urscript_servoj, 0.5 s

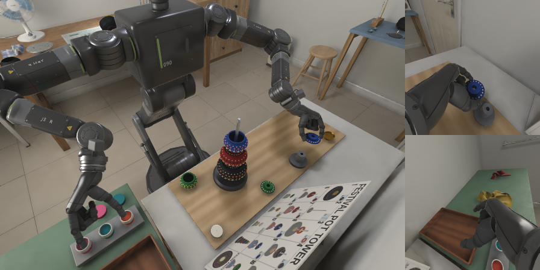R joints 80 89 -97 127 18 -72 157, 446 -463 996, 73 10 -67, 13 -99 0, 58, tips 15 -3 124, 15 97 125, 6 44 74, -10 41 66, -21 39 59. L joints 52 58 -74 107 9 -67 145, 551 311 892, 62 -31 -72, -45 -89 0, 36, tips 15 -12 124, 15 -84 126, 6 -44 65, -10 -41 58, -21 -41 53. Torso joints 324. Base. Camera 742 -383 1515, -55 41 -73, 61 79 -1
servoj([1.3915, 1.5472, -1.6930, 2.2128, 0.3221, -1.2556, 2.7469]) # right
rq_move(100) # right
set_thumb([0.015, -0.003, 0.124]) # right
set_index([0.015, 0.097, 0.125]) # right
set_middle([0.006, 0.044, 0.074]) # right
set_ring([-0.010, 0.041, 0.066]) # right
set_little([-0.021, 0.039, 0.059]) # right
servoj([0.8995, 1.0196, -1.2843, 1.8758, 0.1593, -1.1666, 2.5349]) # left
rq_move(158) # left
set_thumb([0.015, -0.012, 0.124]) # left
set_index([0.015, -0.084, 0.126]) # left
set_middle([0.006, -0.044, 0.065]) # left
set_ring([-0.010, -0.041, 0.058]) # left
set_little([-0.021, -0.041, 0.053]) # left
set_torso([0.324])
set_base([0.000, 0.000, 0.0000])

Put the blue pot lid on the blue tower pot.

rq_move(99) # right
set_ring([-0.010, 0.041, 0.067]) # right
servoj([1.0305, 1.0102, -1.2400, 2.1348, 0.3305, -1.2742, 2.3337]) # left
rq_move(198) # left
set_thumb([0.016, -0.019, 0.123]) # left
set_index([0.015, -0.077, 0.126]) # left
set_middle([0.006, -0.045, 0.064]) # left
set_ring([-0.010, -0.042, 0.058]) # left
set_base([0.000, 0.000, 0.0002])
